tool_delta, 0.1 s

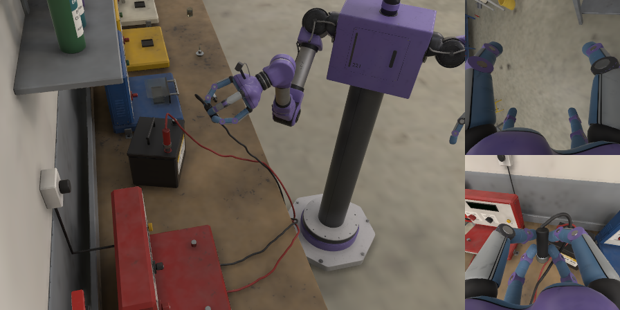R -41 982 1205, -85 39 -36, -3 64 77, 33, tips 0 -27 177, 24 3 177, 2 26 176, -25 -2 177. L 833 970 1069, -2 81 -59, -95 17 27, 195, tips 0 110 179, 110 0 179, 0 -110 179, -110 0 179. Camera 1355, 2 70 71, 100 -3 0

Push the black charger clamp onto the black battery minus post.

R538539504502518504485t500509496i489487494m490489494r511511495 L500500500500500500500
